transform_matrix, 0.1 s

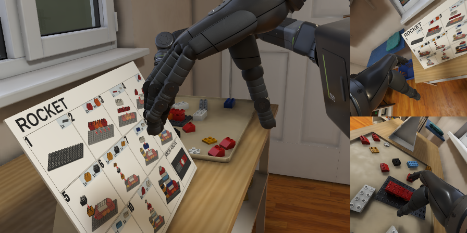R 555 -350 56, -13 7 -99, 32 95 2, 96, tips 15 -12 123, 24 105 124, 7 106 125, -10 40 66, -22 39 60. L 399 422 279, 0 0 -100, -100 0 0, 96, tips 15 12 123, 21 -106 124, 4 -106 125, -13 -107 122, -28 -104 102. Base. Camera 400 788 406, 10 -94 -32, -99 -10 -3
right matrix: -0.937 0.324 -0.129 0.555 0.317 0.946 0.070 -0.350 0.145 0.025 -0.989 0.056; gripper: 0.096; thumb: 0.015 -0.012 0.123; index: 0.024 0.105 0.124; middle: 0.007 0.106 0.125; ring: -0.010 0.040 0.066; little: -0.022 0.039 0.060
left matrix: 0.000 -1.000 -0.002 0.399 -1.000 0.000 0.000 0.422 0.000 0.002 -1.000 0.279; gripper: 0.096; thumb: 0.015 0.012 0.123; index: 0.021 -0.106 0.124; middle: 0.004 -0.106 0.125; ring: -0.013 -0.107 0.122; little: -0.028 -0.104 0.102
base: 0.000 0.000 0.000

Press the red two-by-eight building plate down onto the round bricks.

right matrix: -0.914 0.389 -0.117 0.551 0.383 0.921 0.068 -0.349 0.134 0.017 -0.991 0.063; gripper: 0.087; thumb: 0.015 -0.003 0.124; index: 0.024 0.097 0.125; middle: 0.007 0.099 0.125; little: -0.021 0.039 0.060
left matrix: 0.000 -1.000 -0.003 0.399 -1.000 0.000 0.000 0.422 0.000 0.003 -1.000 0.279
